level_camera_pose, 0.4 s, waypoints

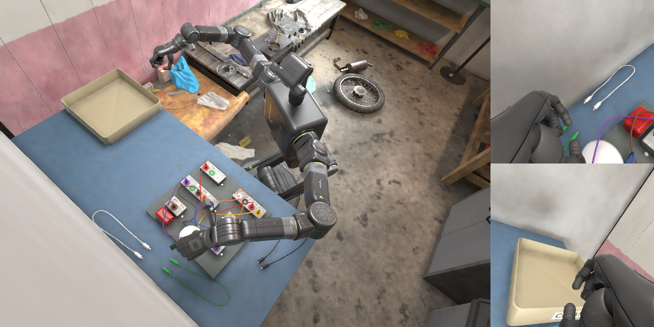R -289 914 1051, -27 91 -33, -86 -38 -34, 11, tips 17 28 106, 18 66 108, 6 43 74, -10 40 66, -21 39 59. L -80 942 257, -21 92 33, 85 0 53, 11, tips 18 -29 106, 18 -66 108, 6 -44 74, -10 -40 66, -21 -39 59. Base. Camera 1103, 11 85 52, 99 -13 0
R428728513473591467414462466011t500500500i500500500m500500500r500500500l500500500 L480735314479592533585500553011t500500500i500500500m500500500r500500500l500500500 B500500500

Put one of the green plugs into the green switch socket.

R428728513473590467414462466011t501500500i499500500l501500500 L473752305479592533584500554011t500501500m500501500l501500500
